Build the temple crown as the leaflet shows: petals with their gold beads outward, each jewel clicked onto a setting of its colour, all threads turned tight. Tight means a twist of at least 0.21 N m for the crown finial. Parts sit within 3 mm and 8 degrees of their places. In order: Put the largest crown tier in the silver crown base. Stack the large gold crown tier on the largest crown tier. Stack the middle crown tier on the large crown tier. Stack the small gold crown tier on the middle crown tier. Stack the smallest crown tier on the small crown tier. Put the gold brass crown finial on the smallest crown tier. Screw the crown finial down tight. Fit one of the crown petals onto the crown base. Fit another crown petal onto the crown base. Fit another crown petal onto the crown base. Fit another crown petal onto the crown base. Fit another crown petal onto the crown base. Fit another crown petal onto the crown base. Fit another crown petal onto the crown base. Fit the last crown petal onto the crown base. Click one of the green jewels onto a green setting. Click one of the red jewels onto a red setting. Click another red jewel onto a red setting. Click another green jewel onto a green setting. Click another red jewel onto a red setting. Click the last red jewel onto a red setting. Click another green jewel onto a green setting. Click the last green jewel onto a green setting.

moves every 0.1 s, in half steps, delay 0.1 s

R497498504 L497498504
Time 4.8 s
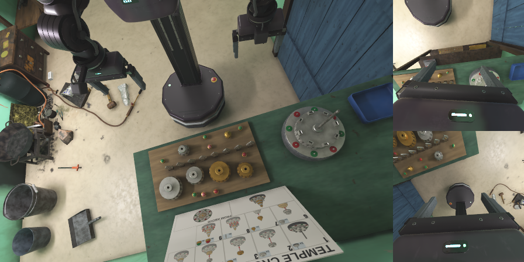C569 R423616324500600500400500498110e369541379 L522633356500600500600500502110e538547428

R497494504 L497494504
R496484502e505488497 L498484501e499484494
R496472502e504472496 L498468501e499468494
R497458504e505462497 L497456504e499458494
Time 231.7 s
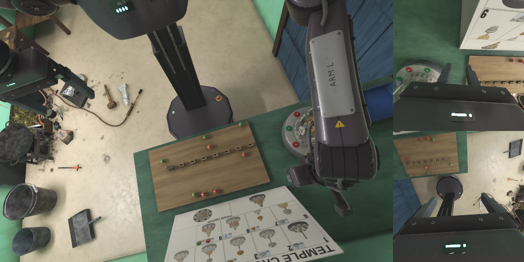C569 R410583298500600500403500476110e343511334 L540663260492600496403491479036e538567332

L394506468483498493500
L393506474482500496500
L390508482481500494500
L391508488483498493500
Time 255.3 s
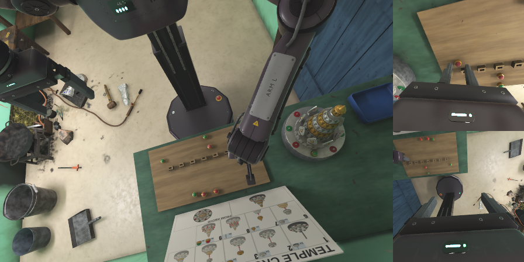C569 R410583298500600500403500476110e344511334 L510687287501599514400500502030e537579334

hold
hold
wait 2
L503498501
L503500501
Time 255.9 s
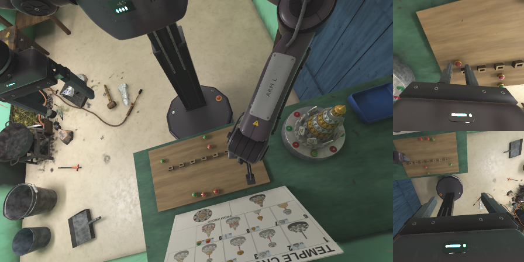C569 R410583298500600500403500476110e344511334 L510687287501599514400500502030e537578334

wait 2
L501498502
hold
L502504504
L502514504
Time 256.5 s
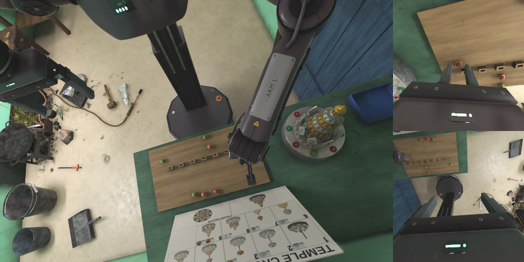C569 R410583298500600500403500476110e344511334 L510687287501599514400500502030e537579334

L502518504
L499516503
L499510503
hold
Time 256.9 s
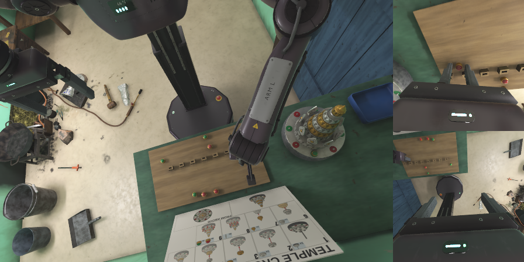C569 R410584298500600500403500476110e344511334 L510691287501599514400500502030e535581334

hold
L501498502498500501470
hold
hold
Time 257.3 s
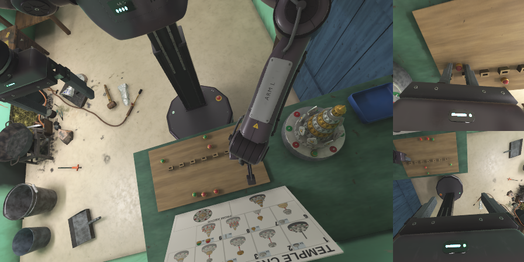C569 R410583298500600500403500476110e344511334 L511691287500599513400500502030e536581334

L499498503
hold
hold
L501496502
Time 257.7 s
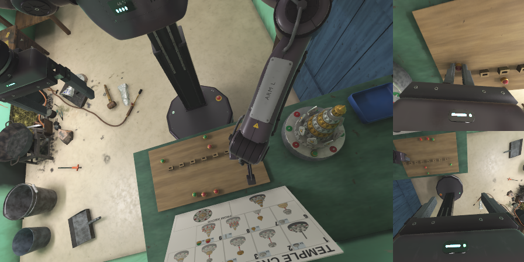C569 R410583298500600500403500476110e344511334 L510691287500599513400500502016e536581334

L502478504500504500500
L506456504500508500500
L526438503500514500500
L550432506503522501500
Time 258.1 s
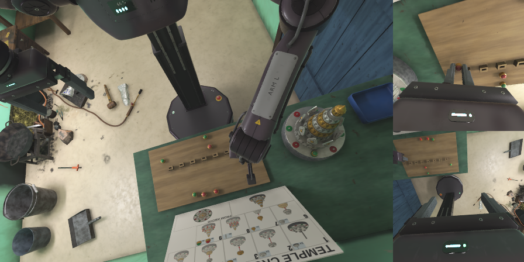C569 R410584298500600500403500476110e344511334 L513683287501599513400500508016e540576335

L569442508503530501500e527450513
L578456508500534500500e527460513
L580468507500534500500e524470517
L576478509500534500500
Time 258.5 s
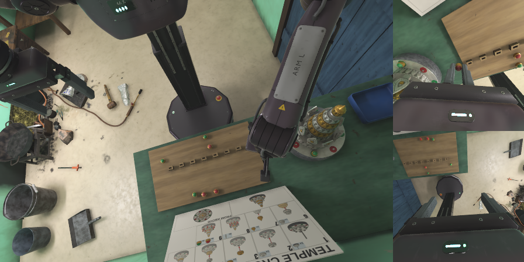C569 R410584298500600500403500476110e344511334 L529673288504599513405499532016e547567340

L579484509499534498500
L582492512499534498500
L586504515500532500500
L583520518500528500500
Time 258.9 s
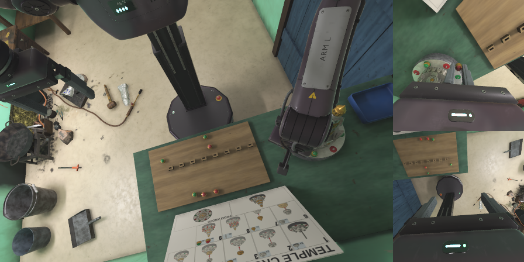C569 R410583298500600500403500476110e344511334 L547671290507599512417500555016e552563345

L560530517500520500500
L531536513500514500500
L511528508499508498500
L501516502
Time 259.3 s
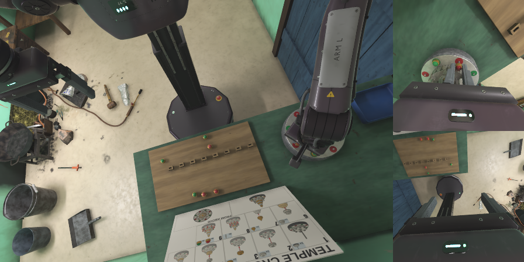C569 R411583298500600500403500476110e344511334 L556678292509599511424500564016e553566346

L496506502
hold
L499498503
hold
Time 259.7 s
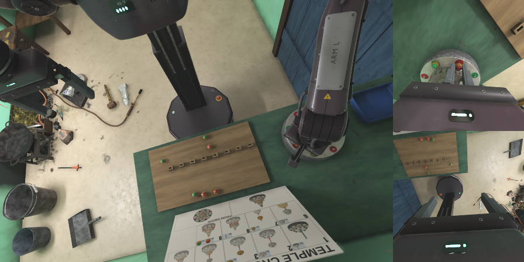C569 R410583298500600500403500476110e344511334 L556679292509599511424500565016e553567346

L499500503
L497504504
L497508504
L497512504
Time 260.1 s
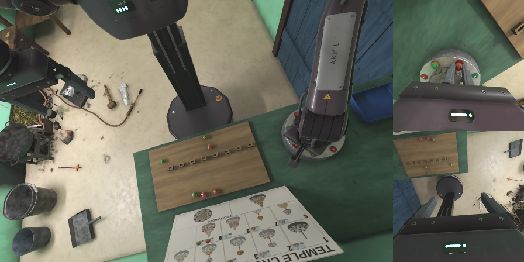C569 R410583298500600500403500476110e344511334 L556681293509599511424500564016e553568346

L496514502
L497518504
L497522504
L497524504501502502500
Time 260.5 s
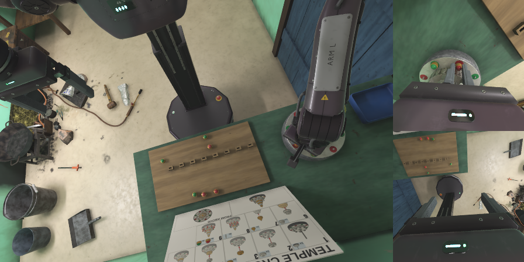C569 R410583299500600500403500476110e344511333 L556681293510599510423501564016e552568345

hold
L497520504
L497514504
L497510504
